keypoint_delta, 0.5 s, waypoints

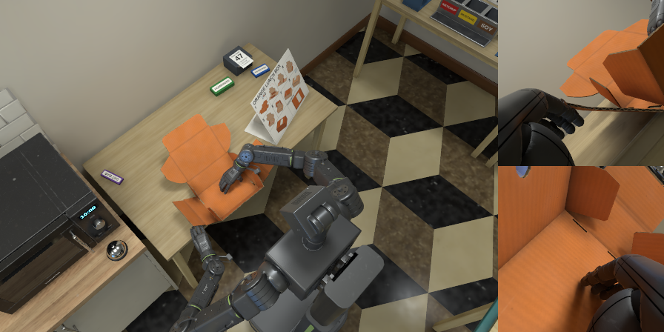R -107 1643 807, -2 100 0, -78 -2 -62, 81, tips 14 -6 103, 18 89 104, 1 91 105, -11 90 102, -24 88 86. L -234 1622 568, -28 75 60, 31 66 -68, 69, tips 12 2 105, 17 -80 106, 3 -80 106, -11 -81 102, -23 -80 90. Base. Camera 2437, -2 87 48, 100 2 0

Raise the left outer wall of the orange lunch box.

R499508499506498502506502501t500500500i500500500m503498501r500500500l500500500 L520459563537516458581540498t500500500i500499500m499500500r500499500l500499499 B500500500
